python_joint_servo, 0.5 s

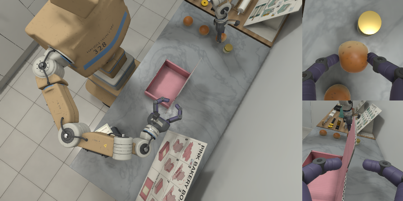R joints 93 36 -75 64 -46 53 138, 531 -104 268, 5 97 -24, 98 0 21, 29, tips 0 -24 130, 0 22 130. L joints 115 38 -124 73 -63 7 -129, 557 404 69, 34 9 -94, 25 -97 0, 43, tips 0 30 146, 0 -30 147. Torso joints 454. Base. Camera 533 -279 1068, -10 16 -98, 84 55 0
right.servo_j([1.619, 0.628, -1.309, 1.122, -0.805, 0.916, 2.405])
right.gripper.move(0.029)
right.move_thumb(0.000, -0.024, 0.130)
right.move_index(0.000, 0.022, 0.130)
left.servo_j([2.001, 0.658, -2.157, 1.282, -1.096, 0.120, -2.253])
left.gripper.move(0.043)
left.move_thumb(0.000, 0.030, 0.146)
left.move_index(0.000, -0.030, 0.147)
torso.move(0.454)
base.move(0.000, 0.000, 0.000)

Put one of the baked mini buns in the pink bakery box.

right.servo_j([1.618, 0.628, -1.308, 1.122, -0.805, 0.915, 2.405])
right.gripper.move(0.030)
left.servo_j([2.140, 0.628, -2.021, 1.642, -1.273, 0.095, -1.982])
left.gripper.move(0.040)
left.move_thumb(0.000, 0.028, 0.146)
left.move_index(0.000, -0.028, 0.147)
